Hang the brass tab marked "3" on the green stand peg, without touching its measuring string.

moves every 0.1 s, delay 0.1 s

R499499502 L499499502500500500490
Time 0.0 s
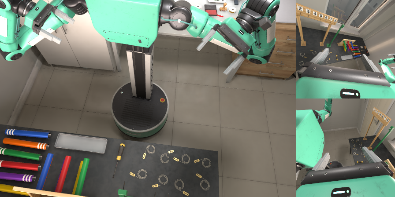C563 R420646394581553477481487403110e329696418 L549634349436551442423458549110e626686404

L497502500
L494508497501500500484
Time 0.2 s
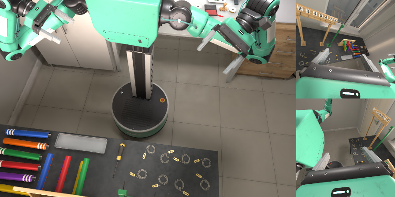C563 R420646394581553477481487403110e329696418 L549634349436551442423458548100e626685404

L488518492502499500500
R500500501 L481528486502498499491
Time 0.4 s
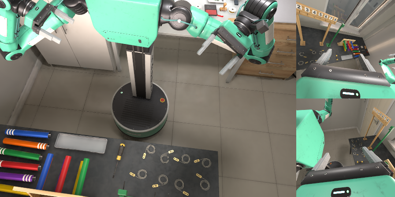C563 R420646394581553477481487403110e329696418 L547636347436551443423458548090e626686404

L477536483503498499500
L476540482503498498490
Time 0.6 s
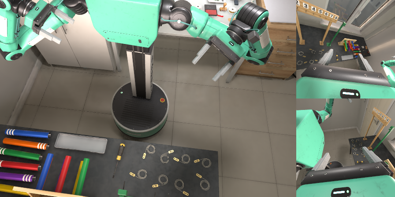C563 R420646394581553477481487403110e329696418 L542644343438553443422458546081e625688404

L477542483503498498500
L478543484503499497491
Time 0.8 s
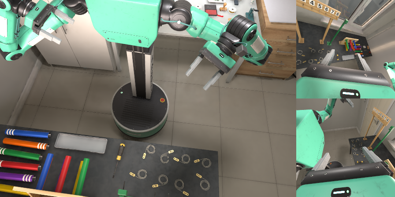C563 R420646394581553477481487403110e329696418 L537653339439555443421458544071e625689404

L479544485503499497500
L481546485503498496490
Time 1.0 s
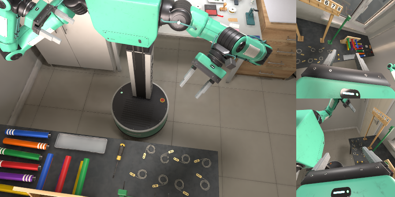C563 R420646394581553477481487403110e329696418 L532663335441558444419458542062e625690405

L482547485503498495500e504483499
L482546486503499495490e499490491
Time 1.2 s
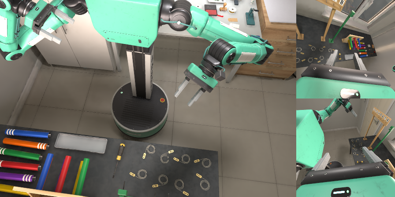C563 R420646394581553477481487403110e329696418 L528673331444562445418460540052e626688405

L483546488503498495500e490512482
L484548488503498494491e484528478
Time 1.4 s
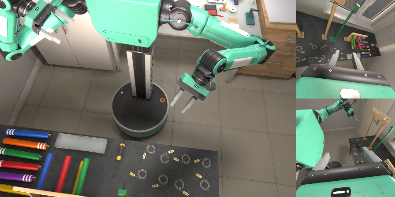C563 R420646394581553477481487403110e329696418 L524684328446565446416462538042e626685404

L485549488503499494500
L486549488503499494500
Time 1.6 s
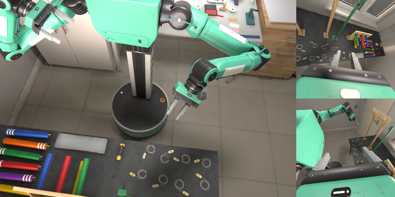C563 R420646394581553477481487403110e329696418 L521695325450569447414465536033e623691399

L487549490503498493500
L488548491502498493500
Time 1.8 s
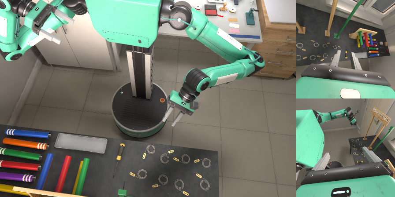C563 R420646394581553477481487403110e329696417 L518706322454572448412468534033e618698396

L488549491502498493500
L489550492503498493500
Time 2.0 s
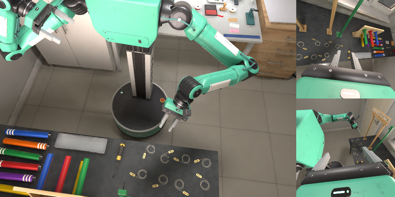C563 R420646394581553477481487403110e329696418 L515717319458575449410472532033e614705393

L490550492503498493500
L491550493502498492500
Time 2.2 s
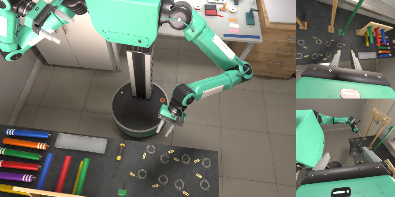C563 R420646394581553477481487403110e329696418 L513728317463579450408476530033e610711391

L492550494502499492500
L492550495502499493500
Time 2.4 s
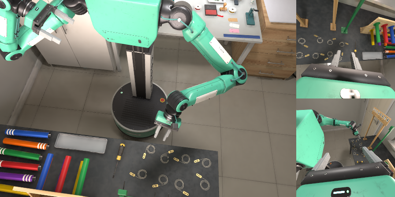C563 R420646394581553477481487403110e329696418 L511740315469582451406481529033e605717390

L492551496502498494500
L492551496502498494500
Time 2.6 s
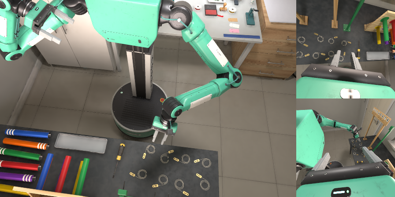C563 R420646394581553477481487403110e329696418 L509752314473584453405485527033e601721390

L492550497502499493500
L492550498502499493500
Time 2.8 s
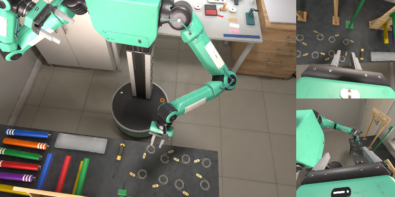C563 R420646394581553477481487403110e329696418 L507766312480587454404491526033e594729390

L492550499502499494500
L492551500503500495500
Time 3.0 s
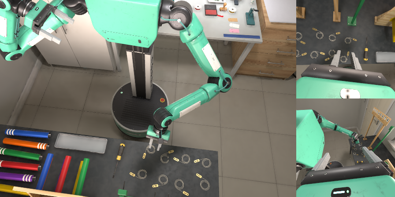C563 R420646394581553477481487403110e329696418 L506775312483588456403494525033e592731390

L492550500503500495500
L491549501502500496500
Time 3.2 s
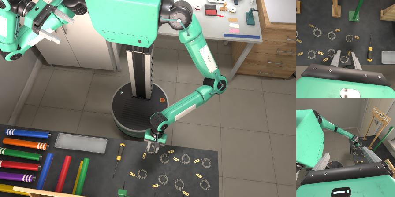C563 R420646394581553477481487403110e329696418 L504786311486590458403497525033e587735390

L489549502502501497500
L487549502502502498500
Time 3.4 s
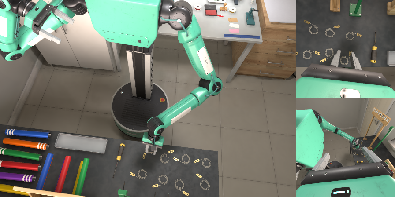C563 R420646394581553477481487403110e329696418 L501798311489591459403500525033e582738390

L486547502501502499500
L486544504501502500500
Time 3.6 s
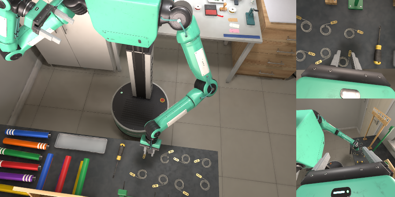C563 R420646394581553477481487403110e329696418 L498809311490592461404500527033e576742390

L489535504502502500500
L493522503
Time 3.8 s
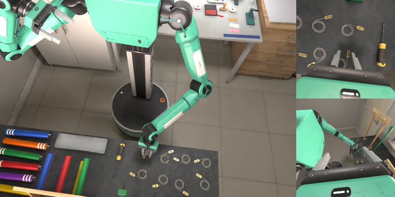C563 R420646394581553477481487403110e329696418 L495819312489592463404500528033e571745391

L496511502500501500500
L499504502
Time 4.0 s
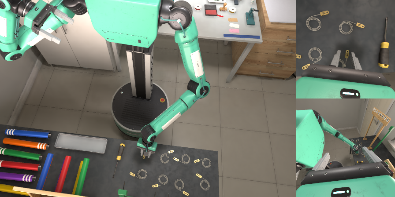C563 R420646394581553477481487403110e329696418 L494823313489592463404500529033e568746391

hold
hold
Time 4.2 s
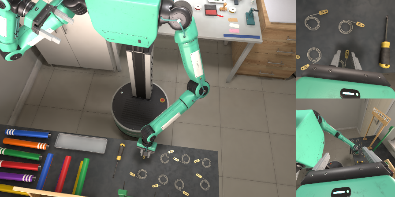C563 R420646394581553477481487403110e329696418 L494824313489592463404500529033e567746391

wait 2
L501498500
hold
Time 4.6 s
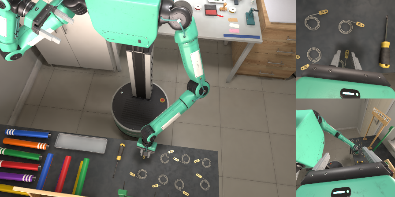C563 R420646394581553477481487403110e329696418 L494824313489592463404500529033e567746391

L501498501
hold
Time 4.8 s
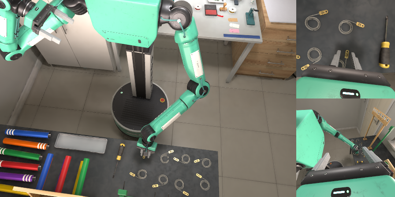C563 R420646394582553477481487403110e329696418 L494823313489592463404500529033e567746391

hold
L501500501500500500493
L499503501
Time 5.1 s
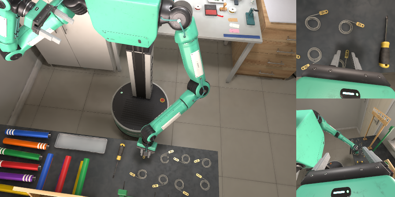C563 R420646394582553477481487403110e329696418 L494823313489592463404500529033e567746391

L497507501500499500500
L495511501
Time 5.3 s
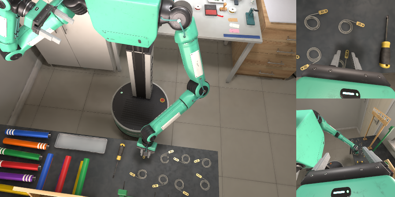C563 R420646394581553477481487403110e329696418 L493824313489592463404500529033e567746391

L496513501500499500500
L497512501
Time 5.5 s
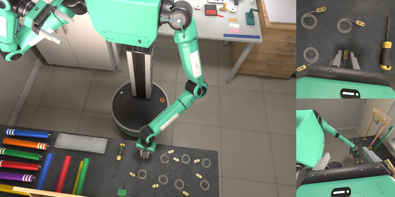C563 R420646394581553477481487403110e329696418 L492827313490593464404500528026e565747391

L499510501
L500508501
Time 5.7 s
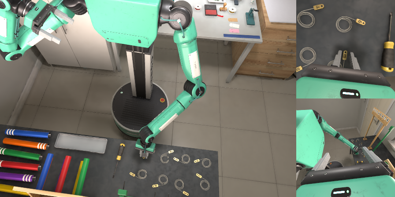C563 R420646394582553477481487403110e329696418 L491830313490593463404500528026e563748391

L500507502
L500505501
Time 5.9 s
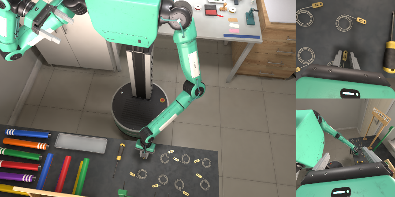C563 R420646394581553477481487403110e329696418 L491832313490593463404500528026e562748391

L501503501
hold
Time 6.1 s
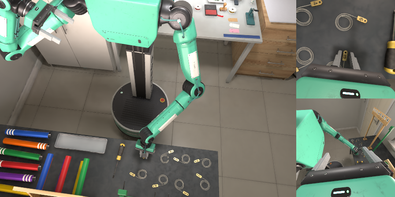C563 R420646394581553477481487403110e329696418 L491833313490592463404500528026e561749391

hold
L501500501500499500474
hold
